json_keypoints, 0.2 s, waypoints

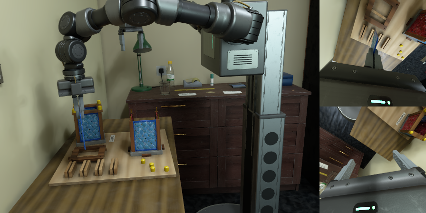R 466 -203 396, 0 0 -100, 71 71 0, 110. L 636 312 217, -2 0 -100, -97 -24 2, 2. Base. Camera 414 1244 488, -5 -96 -27, -100 6 -5
{"right": {"points": [466.2, -203.0, 516.0, 420.0, -249.0, 396.1, 512.1, -157.2, 395.9]}, "left": {"points": [638.0, 311.6, 337.4, 625.0, 309.1, 217.6, 646.5, 314.4, 217.2]}, "base": [0.0, 0.0, 0.000]}

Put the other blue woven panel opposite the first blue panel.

{"right": {"points": [466.7, -202.8, 516.0, 420.5, -248.7, 396.1, 512.5, -156.9, 395.9]}, "left": {"points": [605.8, 283.5, 407.4, 595.4, 278.3, 287.5, 612.5, 289.0, 287.3]}, "base": [-0.3, 0.0, -0.001]}
